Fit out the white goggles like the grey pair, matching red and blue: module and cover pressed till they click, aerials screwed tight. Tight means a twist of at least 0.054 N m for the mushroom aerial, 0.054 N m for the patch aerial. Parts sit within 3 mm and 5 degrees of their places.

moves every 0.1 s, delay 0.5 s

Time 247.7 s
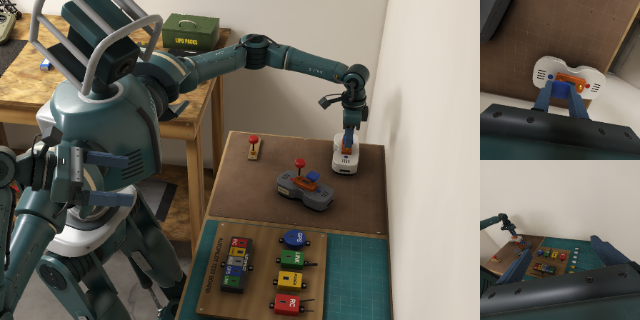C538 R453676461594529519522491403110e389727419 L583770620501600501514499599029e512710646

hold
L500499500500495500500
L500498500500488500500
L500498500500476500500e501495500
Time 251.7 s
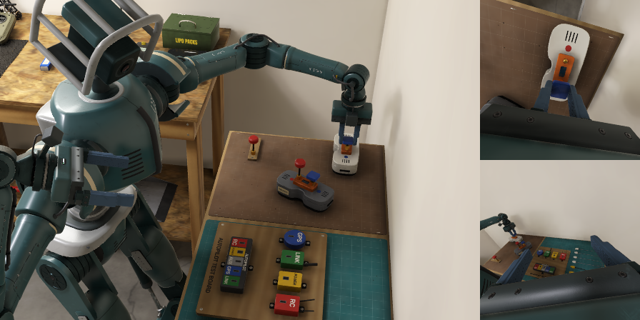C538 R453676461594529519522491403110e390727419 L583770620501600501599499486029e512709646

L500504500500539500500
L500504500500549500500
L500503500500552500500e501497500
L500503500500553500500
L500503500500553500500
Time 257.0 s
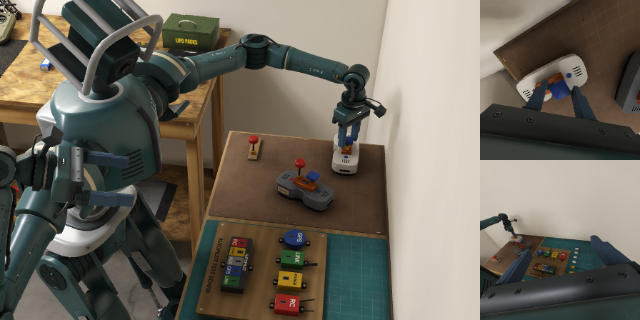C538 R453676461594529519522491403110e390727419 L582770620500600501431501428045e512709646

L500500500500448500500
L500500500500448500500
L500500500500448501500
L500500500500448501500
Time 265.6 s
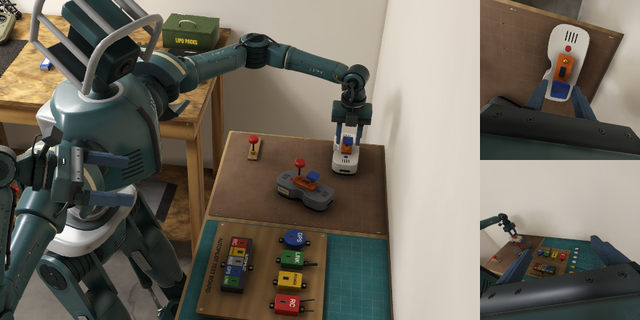C538 R453676461594529519522491403110e390727419 L583770620501600501599500485045e512709646

hold
L500501500500501500493
L500503500500508500504
L500506500500517500500
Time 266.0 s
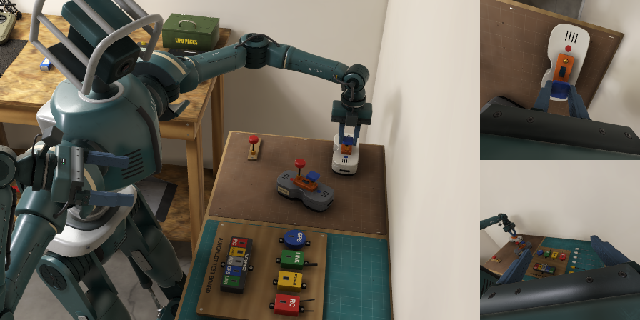C538 R453676461594529519522491403110e390727419 L583770620501600501599499485029e512709646

L500507500501532500500
L500507500501546500500
L500507500500553501500
L500507500500554500500
L500507500500554500500
L500507500500553500500e501498500
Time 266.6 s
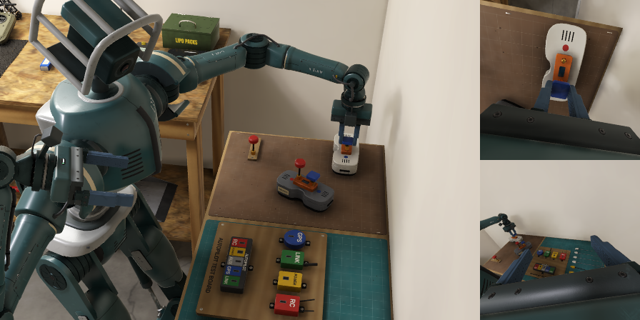C538 R453676461594529519522491403110e390727419 L583770620501600500597499474029e512709646

L500507500500553500500
L500507500500554500500
L500507500500554500500
L501507500500554500500
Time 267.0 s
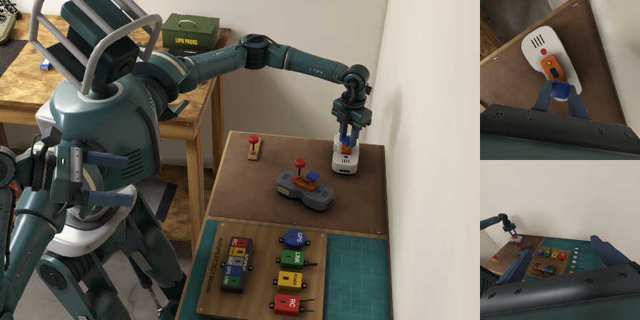C538 R453676461594529519522491403110e390727419 L582770620501600501556500417029e512710646

L501507500500554500500
L501507500499554500500
L500507500499554500500
L500506500499554500500
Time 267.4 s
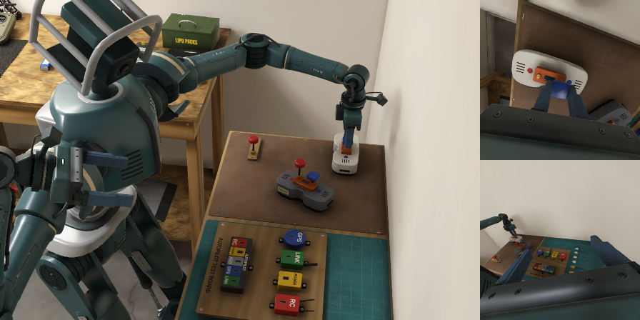C538 R453676461594529519522491403110e389727419 L582770620500600501482501402029e512709646

L500506500499554500500
L500506500499550500500e501500500
L500506500500532500500e501497500
L500506500500513500500e500499500
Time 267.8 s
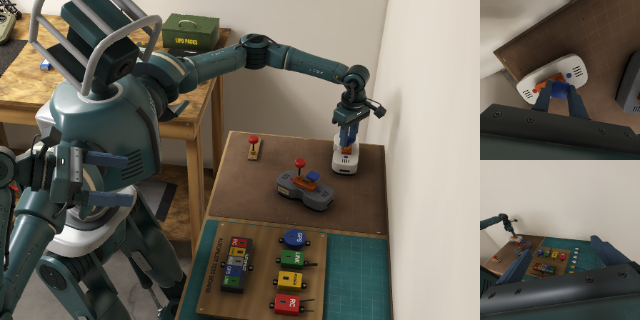C538 R452676461594529519522491403110e389727419 L582770620500600501418501442029e512709646

hold
hold
L500503501
L500501501500501500515
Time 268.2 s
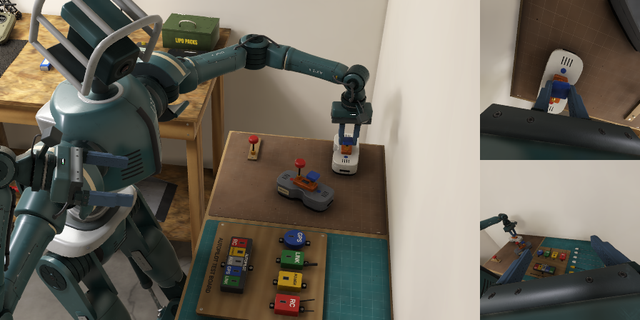C538 R453676461594529519522491403110e389727419 L582770620501600501401500513029e512710646

L500500501
hold
hold
L500497500500500500504
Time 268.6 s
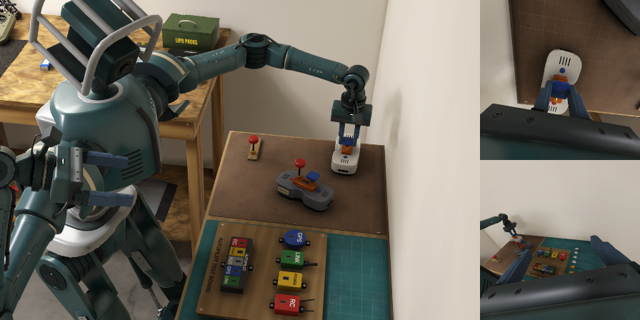C538 R453676461594529519522491403110e389727419 L582770619501600501403500524029e512709646

L498486501500499500500
L493475502500496498500
L483475504501492491500
L473482506502488484500
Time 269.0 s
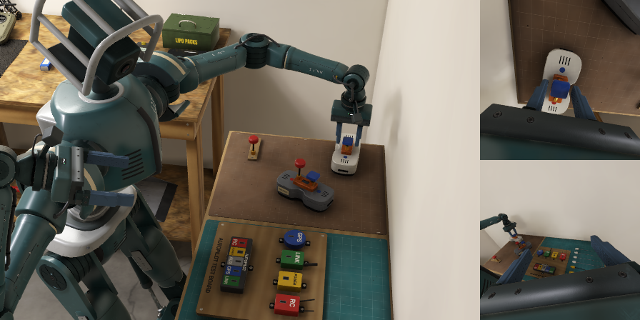C538 R453676461594529519522491403110e389727419 L582770620501600501403500525044e512709646

L467487507502484480500
L460490508500480479500
L452493508498475478500
L444497509495471485500
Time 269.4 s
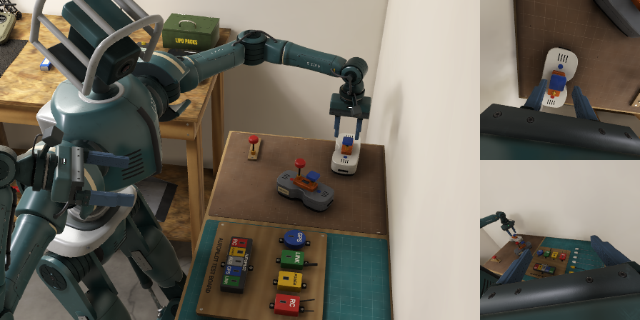C538 R453676461594529519522491403110e389727419 L580763620503600501402503521048e510707648

L438501508491469495500
L436506508488468506500e458501514
L435510508487468515500e462504508
L436514507487471521500e468504506
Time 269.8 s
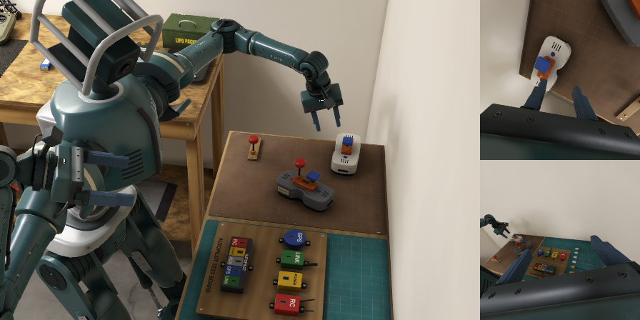C538 R453676461594529519522491403110e389727419 L565758624532595508405532496048e491707664

L437517506488475524500e471501504
L451518504491482519500e477499502
L466518503495488511500e480499501
L482512501498494505500
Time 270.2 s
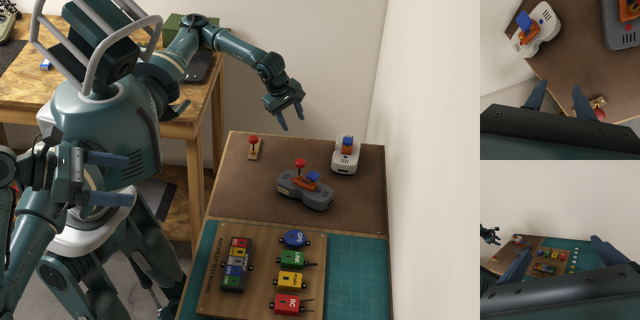C538 R453676461594529519522491403110e389727419 L539759627532594511419533451048e469707673

hold
hold
L500500500
L500501500
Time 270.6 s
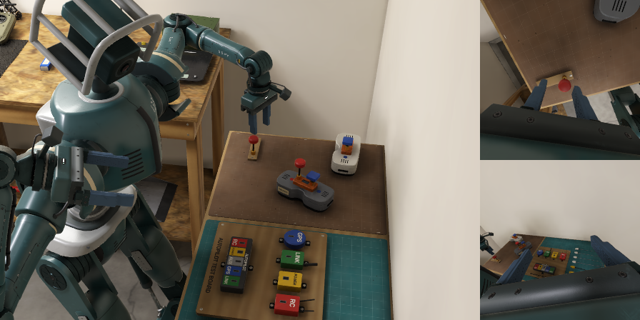C538 R453676461594529519522491403110e390727419 L516766630503600502436503424048e456708675

L500509500
L500518499499500501500
L500521499
L500519500
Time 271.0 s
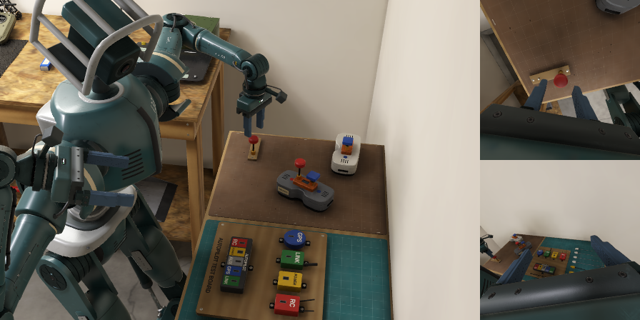C538 R453676461594529519522491403110e390727419 L514768630501600501438501421048e453707675

L500512500
hold
hold
L500500500500500500476
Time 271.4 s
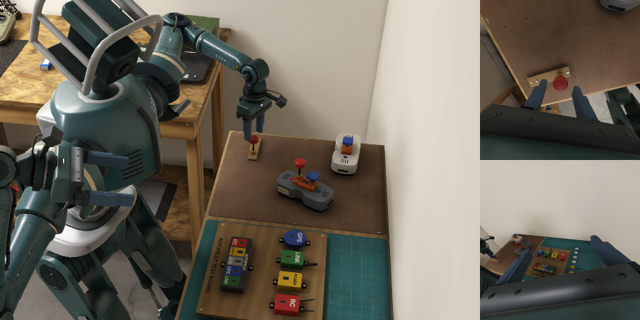C538 R453676461594529519522491403110e390727419 L513773630500600500438500422048e454707675

hold
hold
hold
hold
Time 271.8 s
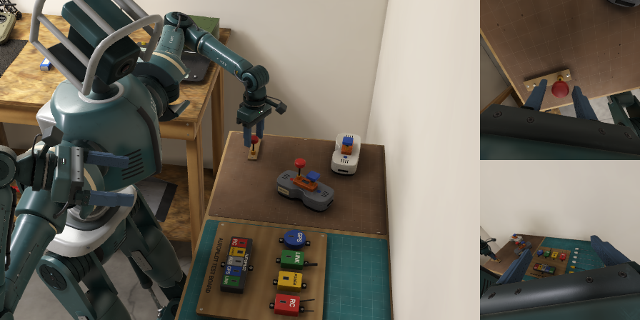C538 R453676461594529519522491403110e390727419 L513777630500600500438500422048e455706675

hold
L500500500500500500494
hold
hold
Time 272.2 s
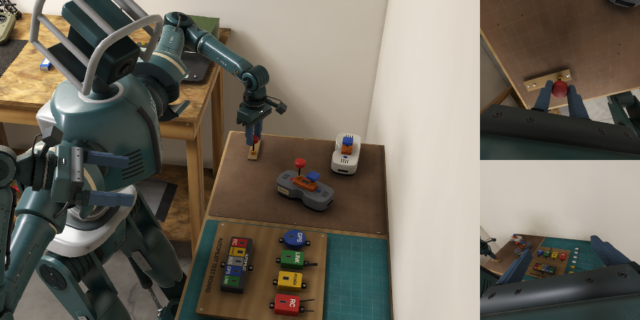C538 R453676461594529519522491403110e390727419 L513777630500600500438500422028e455706675

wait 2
L500493500
L502485500500499500500
L510474500501494497500e500505500
L521466501503488493500e506506500
L537464502505483484500e513503499
L551467503506478476500e518502498
L558473502502474476500
L562476501497471479500
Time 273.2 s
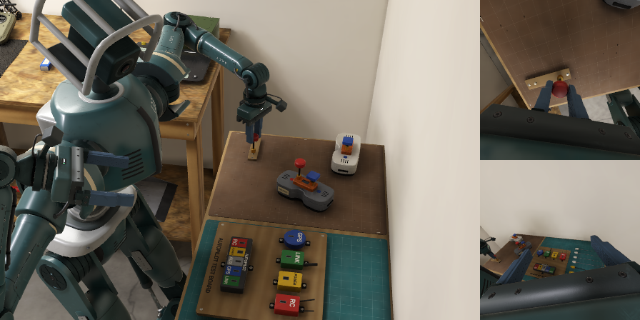C538 R453676461594529519522491403110e390727419 L514774630500600500438500421028e454706675

L562482501492470484500
L561486500488470490500
L559491500486471502500
L557495499485472511500
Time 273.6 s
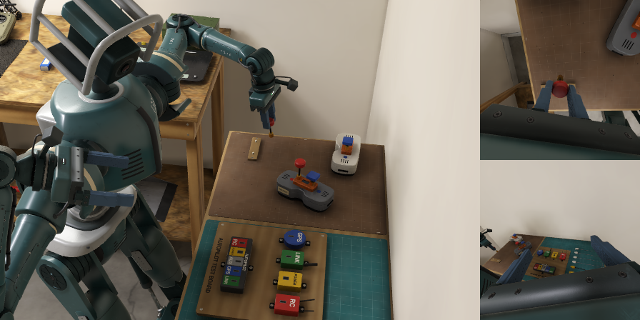C538 R453676461594529519522491403110e390727419 L528760631520598508460516410028e459708675

L549501499487477517500
L539504499491482518500
L533506499493486517500e546494463
L527509499495489512500e537495467
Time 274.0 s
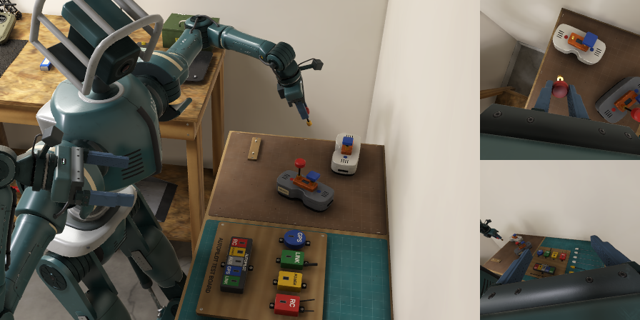C538 R453676461594529519522491403110e390727419 L554751631537592513506511401028e475707671

L521510499498492507500
L513509500499496504500
L507506501500498501500
L503503501500499500500
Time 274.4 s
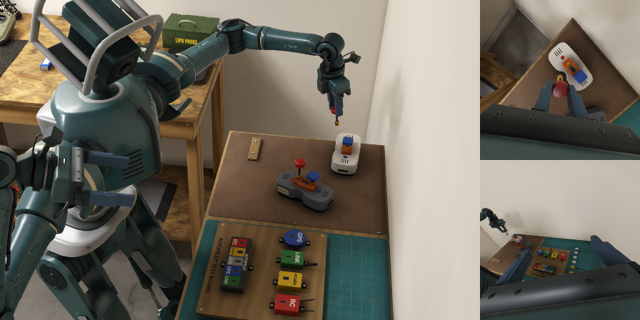C538 R453676461594529519522491403110e390727419 L575751631514599504540499408028e499705659

hold
hold
L499506499
L498511499
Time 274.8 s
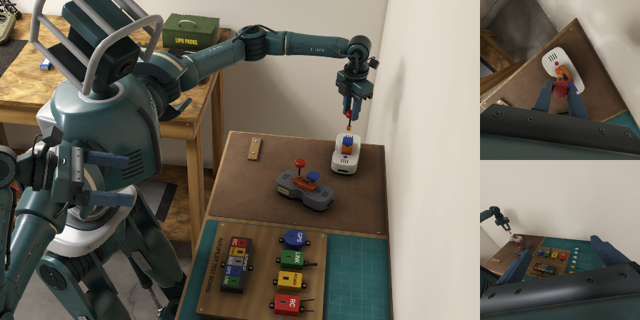C538 R453676461594529519522491403110e390727419 L585754630501600501551500414028e511704647

L499513499
L500511500
L500509500
L500506500
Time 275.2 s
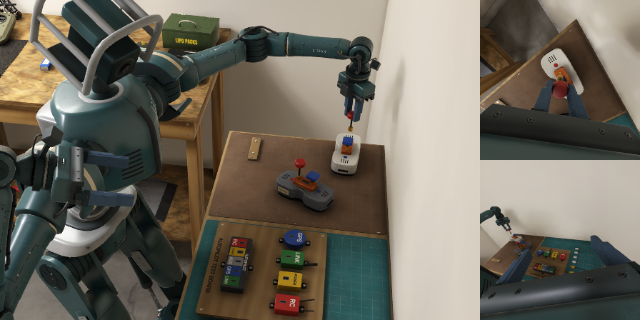C538 R453676461594529519522491403110e390727419 L585755631501600501552500414028e511704647

L500504499
L500504499
L500506500
L500507500
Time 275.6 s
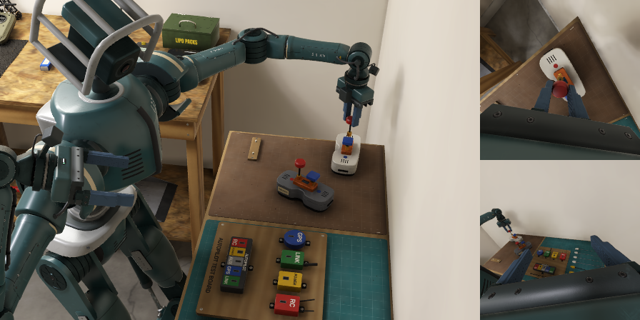C538 R453676461594529519522491403110e390727419 L585759630500600501552500414028e511706647

hold
L500502500
hold
hold
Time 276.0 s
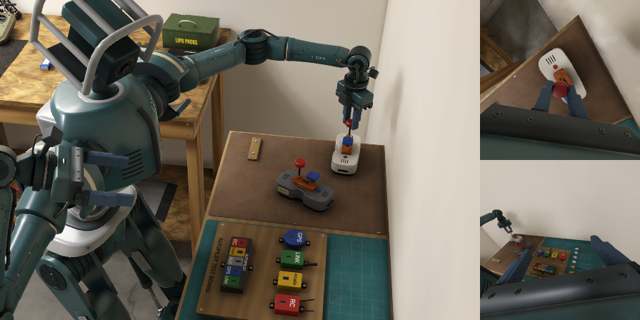C538 R453676461594529519522491403110e390727419 L585762630501600501552500414028e511707647

L500503500500508500500
L501503500500518500500
L501503500500533500500
L501503500500546500500
L501503500500553500500
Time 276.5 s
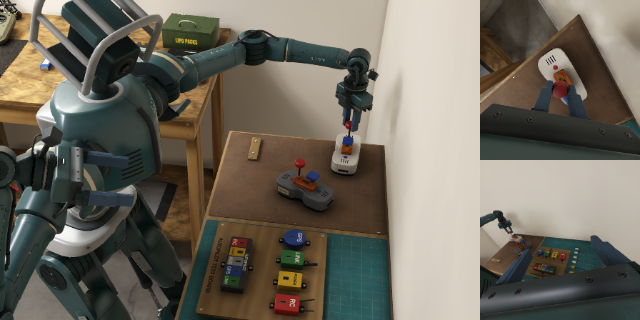C538 R453676461594529519522491403110e390727419 L585763630501600501552500414028e511707647

L501503500500555500500
L501503500500554500500
L501503500499554500500
L501503500499555500500e499498502
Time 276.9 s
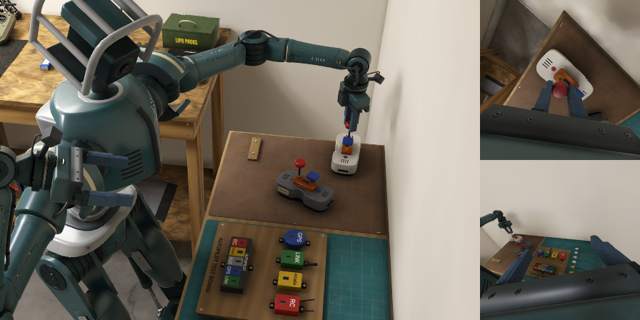C538 R453676461594529519522491403110e390727419 L585763630500600501520501402028e511707647

L500503500500555500500
L500503500500555500500
L500503500500555500500
L500503500500555500500
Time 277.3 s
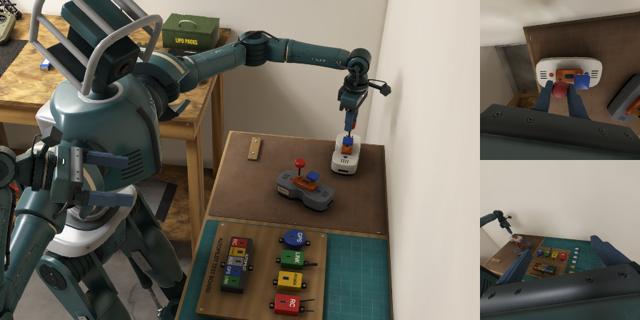C538 R453676461594529519522491403110e390727419 L585763630500600501445501417028e511708647

L500503500500554500500
L500503500500555500500
L500503500500555500500
L500503500500554500500
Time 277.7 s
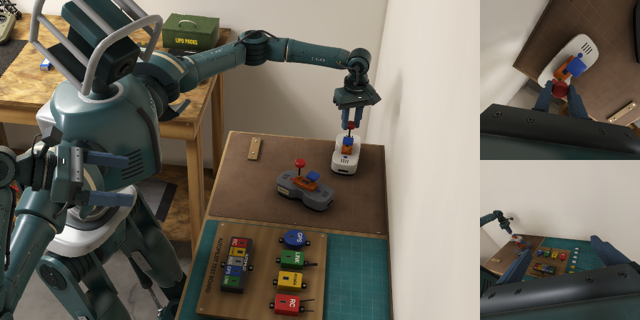C538 R453676461594529519522491403110e390727419 L585763630501600501402501481028e511707647

L500503500500554500500e500498501
L500503500500554500500
L500503500500551500500
L500503500500533500500
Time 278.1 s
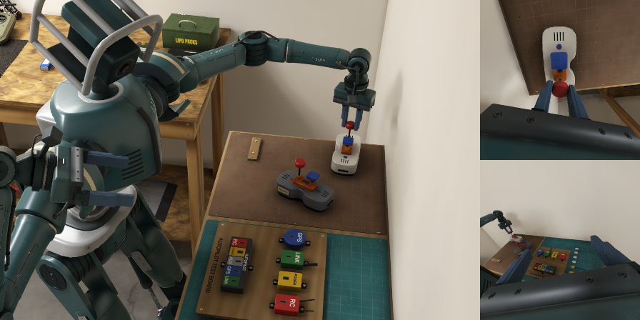C538 R453676461594529519522491403110e390727419 L585763630501600501418500557028e511708647

L500503500500513500500
hold
hold
L500503500500500500510
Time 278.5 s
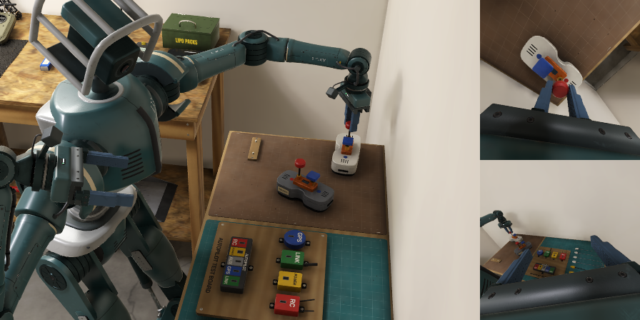C538 R453676461594529519522491403110e390727419 L585763630500600501481499598028e511707647

hold
hold
hold
L499499500500499500500
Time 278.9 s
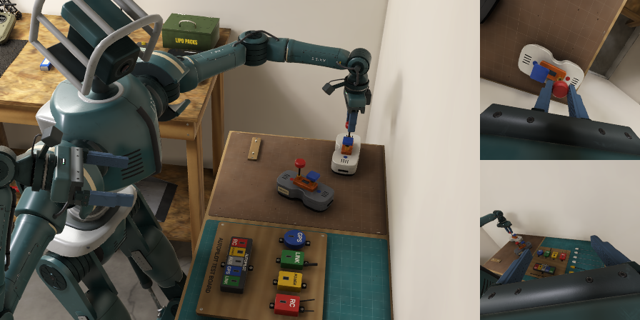C538 R453676461594529519522491403110e390727419 L585763630500600501501499600028e511707647

L500498500500493500500
L500497500500483500500
L500498500500467500500
L500499500500453500500
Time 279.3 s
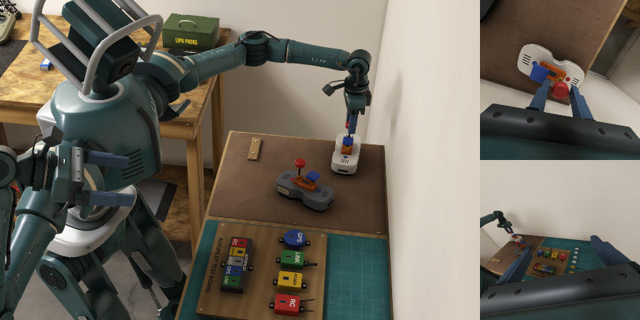C538 R453676461594529519522491403110e390727419 L585764630500600501501499600038e511707647

L500500500500446500500
L500500500500444500500
L500500500499444500500
L500501500499444500500e500498501
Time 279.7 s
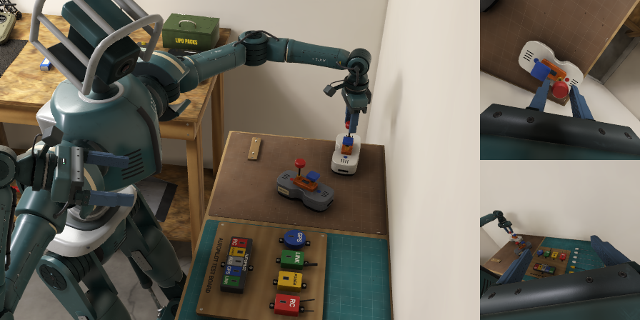C538 R453676461594529519522491403110e390727419 L585763630500600501483499599038e511707647

L500501500500444500500
L500500500500445500500
L500500500500445500500
L500500500500444500500
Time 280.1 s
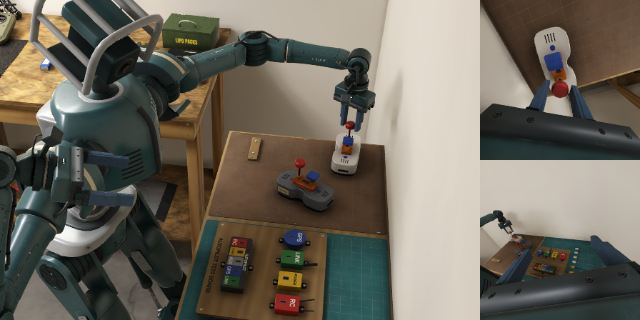C538 R453676461594529519522491403110e390727419 L585763630500600501418500558038e511708647

L500500500500444500500
L500500500499444500500
Re500499500 L500500500499444500500e500497500
L500500500500444500500
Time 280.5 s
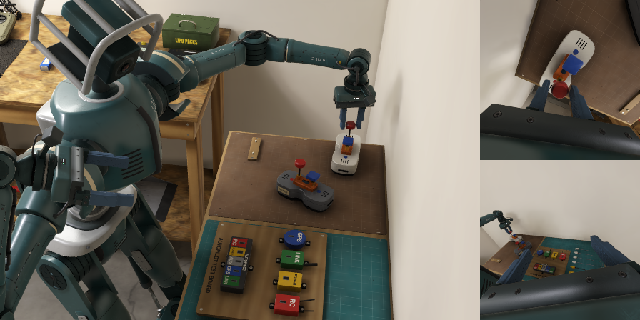C538 R453676461594529519522491403110e390727419 L585763630501600501402501480038e511707647

L500499500500445500500
L500500500500444500500
L500500500500444500500
L500500500499444501500
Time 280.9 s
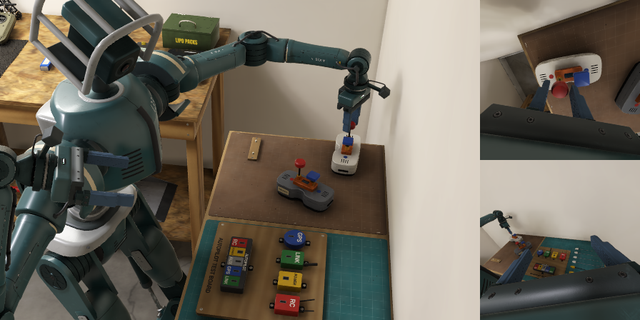C538 R453676461594529519522491403110e390727419 L585763630501600500448501415038e511708647

L500500500499445501500
L500500500500444500500
L500500500500445500500
L500500500500444500500e501498500
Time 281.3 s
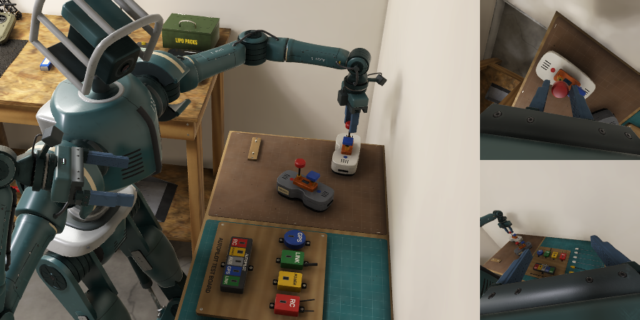C538 R453676461594529519522491403110e390727419 L585763630501600501527501404038e511707647

L500501500500444500500
L500500499500444500500
L500500500500444501500
L500500500499448500500
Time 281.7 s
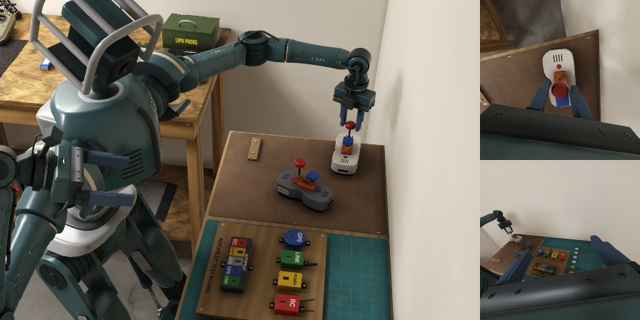C538 R453676461594529519522491403110e390727419 L585763630501600501588500453038e511707647

L500500500500467500500
L500500501500487500500
hold
L500500500500500500486
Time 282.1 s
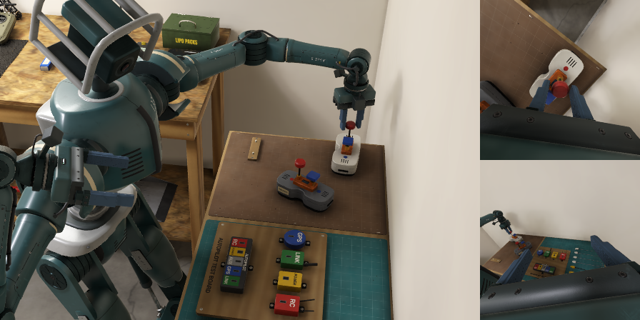C538 R453676461594529519522491403110e390728419 L585763630501600501595499532038e511707647

hold
hold
hold
L500500500500502500500
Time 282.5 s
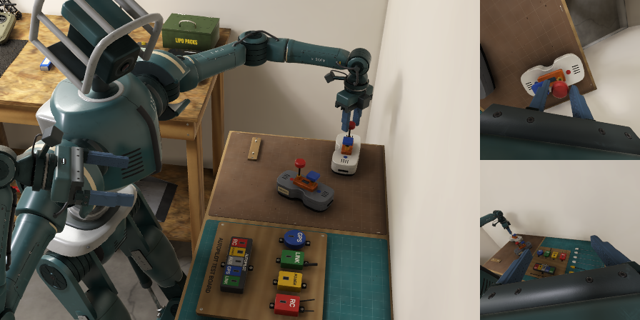C538 R453676461594529519522491403110e390728419 L585763630501600501575499567038e511707647

L500502500500508500494
L500503500500517500500
L500503500500533500500
L500504500500548500500
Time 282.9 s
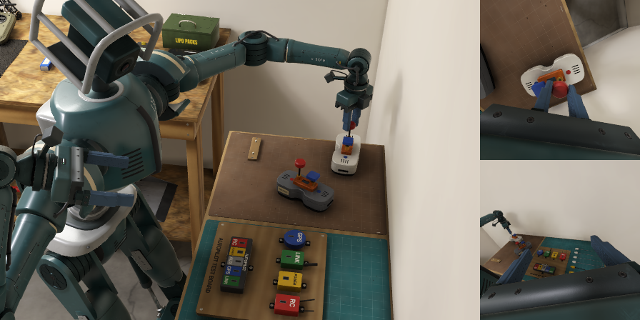C538 R453676461594529519522491403110e390728419 L585763630501600501575499567028e511707647

L500504500500555500500e500498501
L500503500500556500500
L500503500500557500500
L500503500500557500500
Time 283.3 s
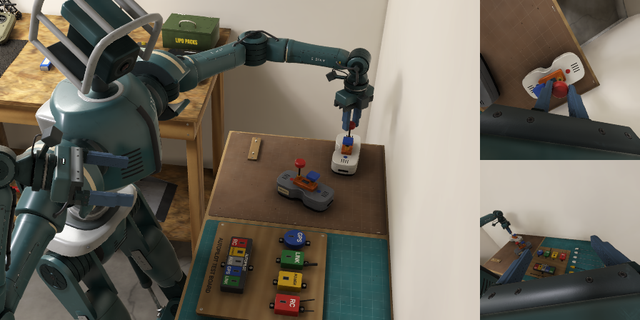C538 R453676461594529519522491403110e390727419 L585763630501600501585499552028e511708647

L500503500500556500500
L500503500500556500500
L500503500500556500500
L500503500500556500500
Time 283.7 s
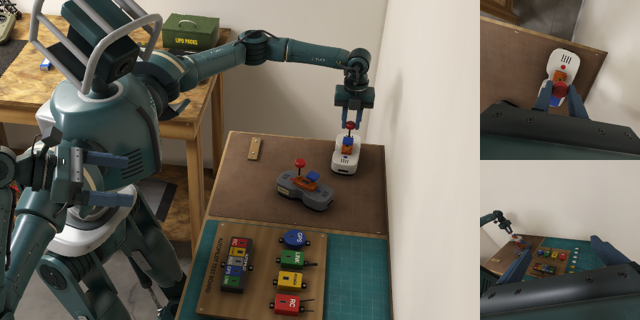C538 R453676461594529519522491403110e390728419 L585763630500600501597500476028e511707647

L500503500500556500500
L500503500500556500500
L500503500500556500500e500498501
L500503500500557500500
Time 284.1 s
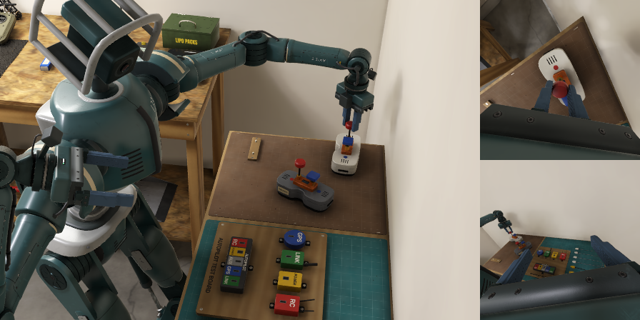C538 R453676461594529519522491403110e390727419 L585763630500600501549500413028e511707647

L500503500500557500500
L500503500500556500500
L500503500500556500500
L500503500500557500500
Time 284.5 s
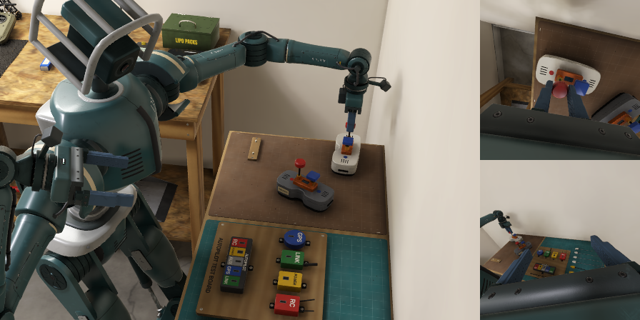C538 R453676461594529519522491403110e390727419 L585763630500600501471501404028e511708647

L500503500500556500500
L500503500500556500500
L500503500500557500500
L500503500500557500500e500498501
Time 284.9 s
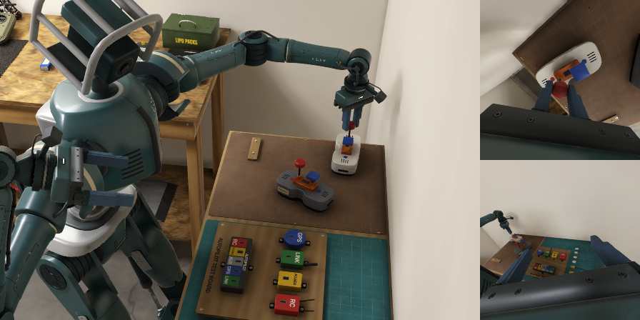C538 R453676461594529519522491403110e390727419 L585763630500600501410501456028e511707647

L500503500500556500500
L500503500500556500500
L500503500500556500500
L500503500500552500500
